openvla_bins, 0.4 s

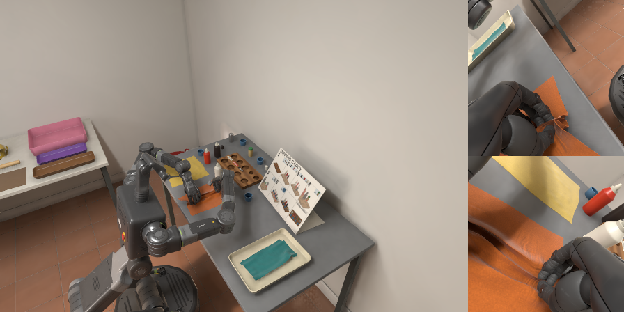R -99 220 1877, 2 81 59, -49 -51 71, 0, tips 16 46 121, 20 59 124, 4 60 124, -13 58 122, -28 59 109. L -256 276 1804, 4 83 56, -49 -47 73, 1, tips 16 -45 120, 21 -59 123, 4 -61 124, -13 -60 122, -28 -62 110. Base. Camera 1281, -2 -81 -58

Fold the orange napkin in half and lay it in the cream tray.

128 129 127 128 128 128 0 128 128 128 128 127 129 128 127 128 128 128 128 128 127 128 129 129 127 128 128 128 0 128 127 128 128 130 128 128 129 128 128 130 128 128 130 128 128 128 128
